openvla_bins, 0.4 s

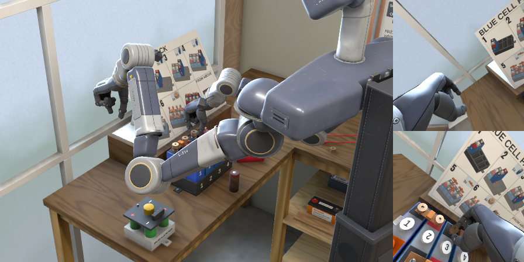R -4 -2 1805, -1 85 52, -80 -32 51, 7, tips 15 31 124, 16 62 125, 6 44 74, -10 41 66, -21 40 59. L -230 -55 1543, -1 85 52, 78 34 -52, 14, tips 15 -26 125, 15 -67 125, 6 -44 74, -10 -40 66, -22 -39 59. Base. Camera 1085, 1 -85 -52

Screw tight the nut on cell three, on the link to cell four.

128 128 128 128 128 128 25 116 131 128 139 125 128 128 128 128 128 128 128 128 128 128 128 128 128 128 128 128 36 128 128 128 128 128 128 128 128 128 128 128 128 128 128 128 128 128 128
